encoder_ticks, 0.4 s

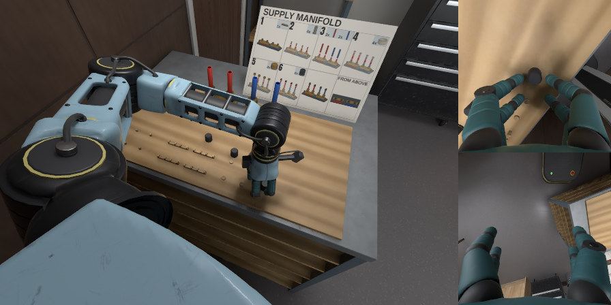R joints 150 54 -130 92 -58 101 119, 447 -321 360, 0 0 -100, 0 100 0, 112, tips 19 -66 131, 19 66 131, -19 66 131, -19 -66 131. L joints 67 60 -85 125 -108 84 -66, 372 197 38, 0 0 -100, -65 -76 0, 32, tips 18 24 131, 19 -24 131, -19 -24 131, -19 24 131. Torso joints 731. Base. Head 44 53. Camera 107 51 563, 44 42 -80, 69 -72 0
3759,2657,565,3094,1391,3200,3405,112,19,-66,131,19,66,131,-19,66,131,-19,-66,131,2806,2732,1084,3469,819,3008,1300,32,18,24,131,19,-24,131,-19,-24,131,-19,24,131,731,0,0,2048,2545,2649

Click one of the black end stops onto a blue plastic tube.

3759,2657,565,3094,1391,3200,3405,112,19,-66,131,19,66,131,-19,66,131,-19,-66,131,2798,2730,1078,3465,808,3000,1299,29,18,21,131,19,-21,131,-19,-22,131,-19,21,131,731,0,0,2048,2545,2649
